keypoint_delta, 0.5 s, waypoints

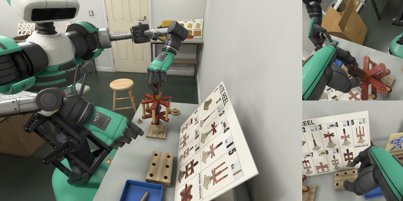R -64 321 370, 38 76 53, 80 1 -60, 24, tips 15 20 124, 15 74 126, 6 43 74, -10 40 66, -22 39 60. L 14 297 603, -1 100 0, 70 0 71, 22, tips 15 -27 124, 24 -65 126, 6 -64 125, -10 -43 56, -22 -42 51. Base. Camera 549, -2 52 86, 100 3 0

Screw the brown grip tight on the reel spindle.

R500500500496500503503500498t500500500i500500500m500500500r500500499l500500500 L500500503462500521534502483t500503500i500495500m500495500r500501502l500500500 B500500500
